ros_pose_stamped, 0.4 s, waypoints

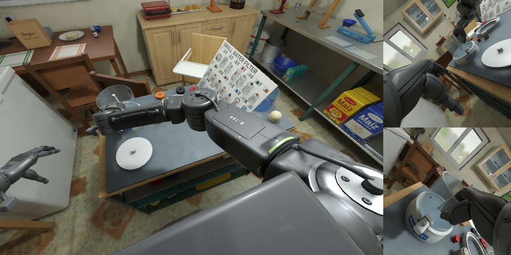R 626 124 134, 34 -3 -94, 94 2 34, 0, tips 13 33 104, 18 43 106, 3 42 104, -10 44 102, -22 51 91. L 460 345 158, 28 -13 -95, -87 39 -31, 81, tips 13 10 103, 18 -89 104, 3 -90 105, -11 -90 102, -24 -88 86. Base. Head -22 54. Camera 122 -24 616, 55 -22 -81, -37 -93 0
right_pose: {position: {x: 0.6255, y: 0.1239, z: 0.1342}, orientation: {x: 0.692, y: 0.701, z: 0.111, w: 0.132}}
right_gripper: {position: 0.0000}
right_thumb: {thumb_x: 0.0131, thumb_y: 0.0328, thumb_z: 0.1040}
right_index: {index_x: 0.0178, index_y: 0.0430, index_z: 0.1056}
right_middle: {middle_x: 0.0035, middle_y: 0.0423, middle_z: 0.1035}
right_ring: {ring_x: -0.0099, ring_y: 0.0436, ring_z: 0.1018}
right_little: {little_x: -0.0220, little_y: 0.0509, little_z: 0.0911}
left_pose: {position: {x: 0.4597, y: 0.3454, z: 0.1585}, orientation: {x: -0.535, y: 0.830, z: -0.133, w: 0.084}}
left_gripper: {position: 0.0806}
left_thumb: {thumb_x: 0.0126, thumb_y: 0.0103, thumb_z: 0.1033}
left_index: {index_x: 0.0177, index_y: -0.0890, index_z: 0.1043}
left_middle: {middle_x: 0.0033, middle_y: -0.0895, middle_z: 0.1052}
left_ring: {ring_x: -0.0105, ring_y: -0.0901, ring_z: 0.1021}
left_little: {little_x: -0.0236, little_y: -0.0879, little_z: 0.0857}
base: {forward: 0.0000, left: 0.0000, turn_left: 0.000}
head: {pan: -0.379, tilt: 0.937}

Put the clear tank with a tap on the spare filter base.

right_pose: {position: {x: 0.6293, y: 0.1224, z: 0.1342}, orientation: {x: 0.696, y: 0.704, z: 0.092, w: 0.104}}
right_thumb: {thumb_x: 0.0149, thumb_y: 0.0594, thumb_z: 0.0905}
right_index: {index_x: 0.0158, index_y: 0.0258, index_z: 0.0972}
right_middle: {middle_x: 0.0038, middle_y: 0.0402, middle_z: 0.1028}
right_ring: {ring_x: -0.0094, ring_y: 0.0395, ring_z: 0.0998}
right_little: {little_x: -0.0220, little_y: 0.0507, little_z: 0.0911}
left_pose: {position: {x: 0.4599, y: 0.3454, z: 0.1580}, orientation: {x: -0.535, y: 0.830, z: -0.133, w: 0.084}}
